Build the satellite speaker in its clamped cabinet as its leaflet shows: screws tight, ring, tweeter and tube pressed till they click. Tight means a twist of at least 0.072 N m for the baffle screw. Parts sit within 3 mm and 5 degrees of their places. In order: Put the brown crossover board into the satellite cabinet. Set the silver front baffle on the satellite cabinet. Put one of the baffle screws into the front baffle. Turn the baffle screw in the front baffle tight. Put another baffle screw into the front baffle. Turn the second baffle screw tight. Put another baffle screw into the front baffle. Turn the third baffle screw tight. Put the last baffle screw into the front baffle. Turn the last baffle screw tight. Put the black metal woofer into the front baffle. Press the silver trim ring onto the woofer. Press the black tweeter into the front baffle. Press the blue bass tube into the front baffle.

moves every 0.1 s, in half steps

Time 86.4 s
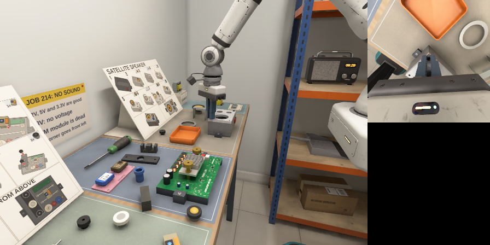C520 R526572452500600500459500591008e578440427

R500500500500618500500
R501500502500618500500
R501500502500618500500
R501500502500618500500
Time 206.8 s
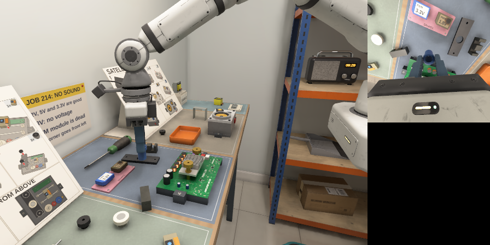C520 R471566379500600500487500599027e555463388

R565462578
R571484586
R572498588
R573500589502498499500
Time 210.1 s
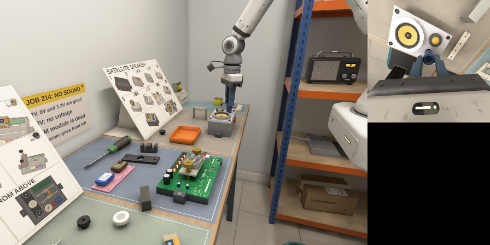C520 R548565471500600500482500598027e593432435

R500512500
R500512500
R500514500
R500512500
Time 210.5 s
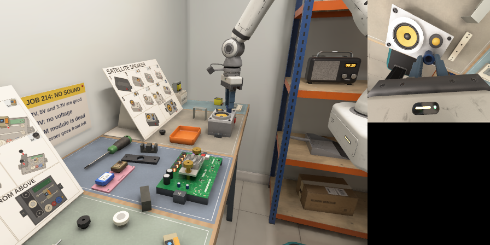C520 R548567471500600500482500598027e592434436

R500508500
R500510500
R500512500
R500510500
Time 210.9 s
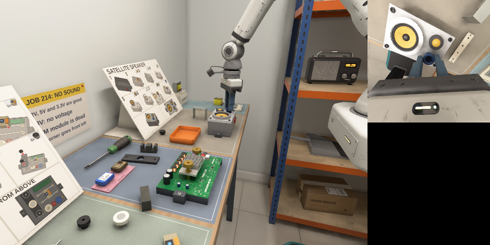C520 R548570471500600500482500598027e591435437

R500510500
R500510500
R500510500
R500510500
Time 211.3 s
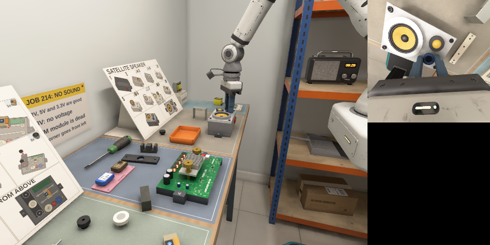C520 R548572471500600500482500598027e590436438

R500510500
R500514500
R500516500
hold
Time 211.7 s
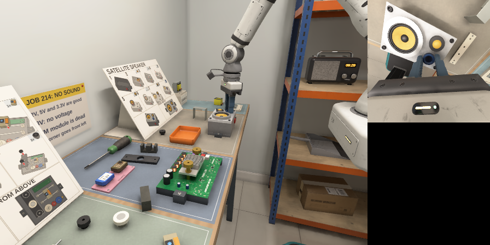C520 R548572470500600500482500598027e590437438

hold
R500508500
R500504500
R500500500
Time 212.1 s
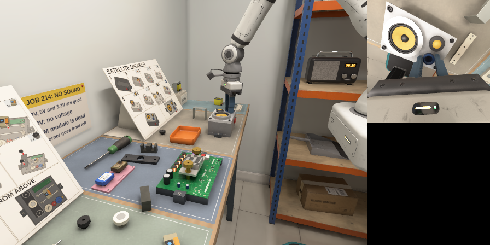C520 R548572470500600500482500598027e590436438

R500496500
hold
hold
R500500500
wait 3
R500500500500500500510
R500500500500500500507
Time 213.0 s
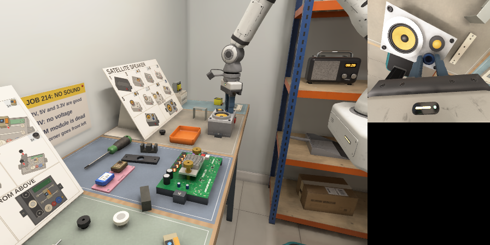C520 R548572470500600500482500598027e590436438

hold
hold
hold
hold
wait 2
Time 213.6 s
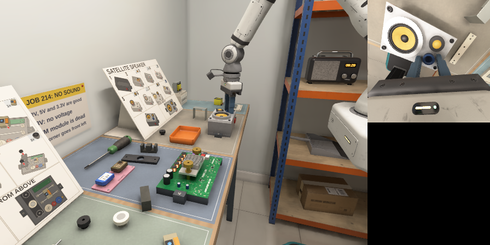C520 R548572470500600500482500598034e590436438

R500480500
R499458498500500500526
R495434494
R489420490
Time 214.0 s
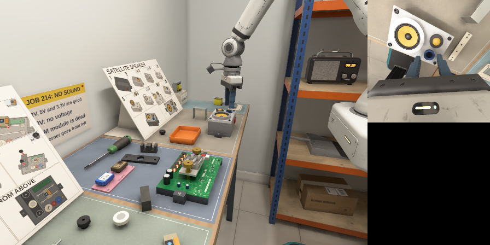C520 R547564470500600500482500598041e594432435

R485414487
R487420486
R490438489
R493460494
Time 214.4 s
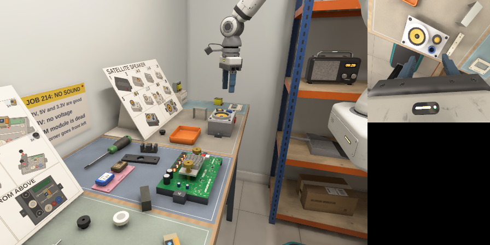C520 R544547467500600501482499598060e600425427

R495482498
hold
hold
R502500499
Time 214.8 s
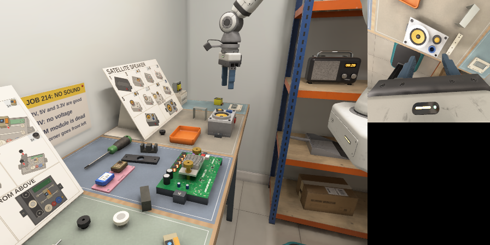C520 R544545467500600500482500598060e601425427

hold
hold
hold
hold
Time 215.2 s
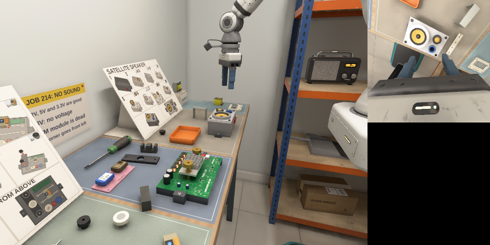C520 R544545467500600500482500598060e601425426

hold
hold
hold
hold
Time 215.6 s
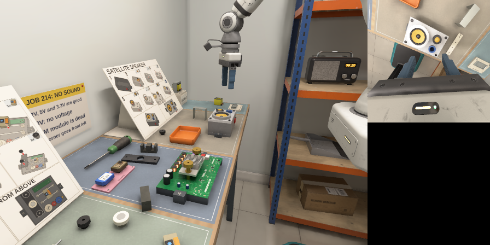C520 R544545467500600500482500598060e601425426

done
